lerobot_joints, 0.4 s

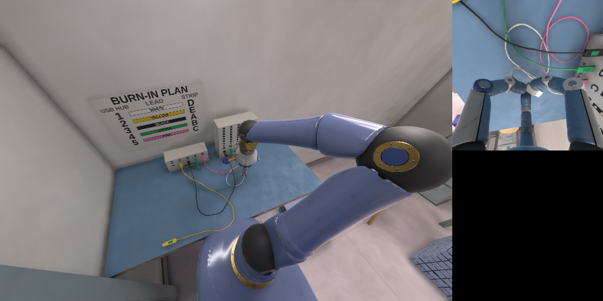R joints -76 -31 -77 133 -46 54 57, 373 -113 861, 15 -10 -98, 85 -50 18, 11, tips 0 -11 130, 14 5 133, -14 5 132. Torso joints 394. Base. Camera 14 121 1419, 64 -25 -73, -37 -93 0
{"j1.pos": -75.7, "j2.pos": -30.9, "j3.pos": -77.4, "j4.pos": 133.5, "j5.pos": -46.0, "j6.pos": 53.8, "j7.pos": 56.7, "grip.pos": 8, "thumb_x.pos": 0.0, "thumb_y.pos": -10.8, "thumb_z.pos": 129.6, "index_x.pos": 14.2, "index_y.pos": 5.5, "index_z.pos": 132.6, "middle_x.pos": -14.1, "middle_y.pos": 4.7, "middle_z.pos": 132.5, "t1.pos": 394.3, "forward.pos": 0.0, "left.pos": 0.0, "turn_left.pos": 0.0}

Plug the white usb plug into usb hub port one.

{"j1.pos": -82.2, "j2.pos": -31.4, "j3.pos": -73.7, "j4.pos": 135.9, "j5.pos": -48.4, "j6.pos": 52.7, "j7.pos": 51.4, "grip.pos": 0, "thumb_x.pos": 0.0, "thumb_y.pos": -10.4, "thumb_z.pos": 129.4, "index_x.pos": 6.5, "index_y.pos": 4.0, "index_z.pos": 128.7, "middle_x.pos": -6.2, "middle_y.pos": 3.6, "middle_z.pos": 127.9, "t1.pos": 394.1, "forward.pos": 0.0, "left.pos": 0.0, "turn_left.pos": 0.0}
